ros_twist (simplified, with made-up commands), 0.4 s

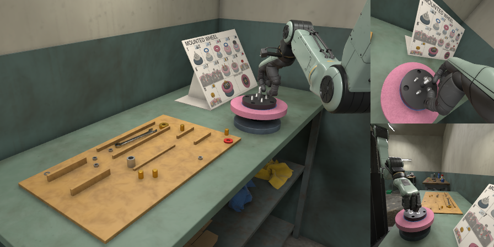R 626 -305 116, 0 0 -100, 92 -40 0, 13, tips 22 34 129, 23 79 131, 8 52 89, -14 49 79. Base. Camera -116 556 493, 75 -52 -41, -57 -83 0

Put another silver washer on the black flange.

twist: {linear: {x: 0.021, y: 0.173, z: 0.116}, angular: {x: 0.00, y: 0.00, z: 0.42}}
gripper: {position: 0.013}
thumb: {thumb_x: 0.000, thumb_y: 0.000, thumb_z: 0.000}
index: {index_x: 0.000, index_y: 0.000, index_z: 0.000}
middle: {middle_x: 0.000, middle_y: 0.000, middle_z: 0.000}
ring: {ring_x: 0.000, ring_y: 0.000, ring_z: 0.000}
cmd_vel: {linear: {x: 0.000, y: 0.000}, angular: {z: 0.000}}
